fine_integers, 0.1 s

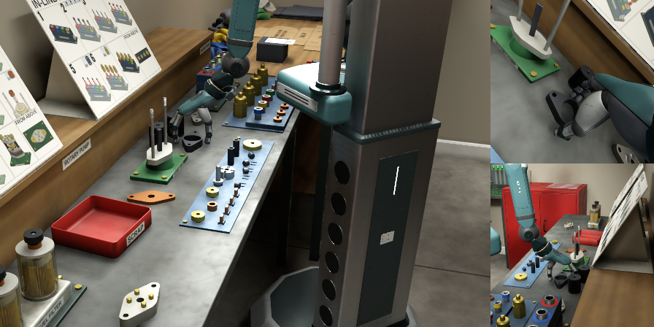R 223 400 818, -7 4 -100, 50 86 0, 68, tips 15 6 125, 21 88 126, 4 89 125. Base. Camera -1179 1070 1472, 78 -47 -42, -50 -86 3
22263,40048,81754,-8016,-29629,-258,6766,1513,571,12459,2106,8820,12563,416,8855,12530,0,0,0

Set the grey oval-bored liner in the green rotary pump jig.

22262,40036,81762,-8009,-29625,-262,5224,1513,1672,12459,2106,7720,12563,416,7655,12530,-2,0,3
